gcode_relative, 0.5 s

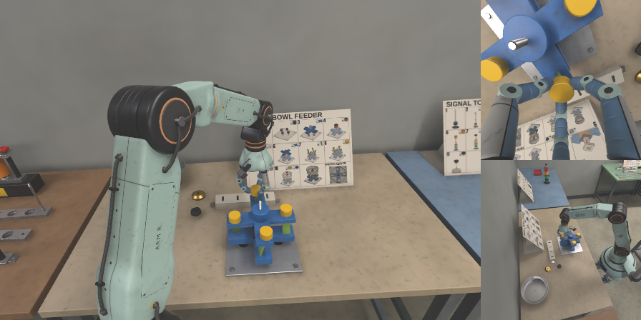R 402 -234 167, 0 1 -100, 84 54 0, 27, tips 0 -20 146, 19 11 146, -18 11 146. Base. Camera -283 -193 718, 84 0 -54, -3 -100 -5

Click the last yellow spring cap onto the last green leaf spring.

G91 G1 X-1.5 Y0.3 Z-10.7 A-0.3 B-0.5 C0.0 S12.2
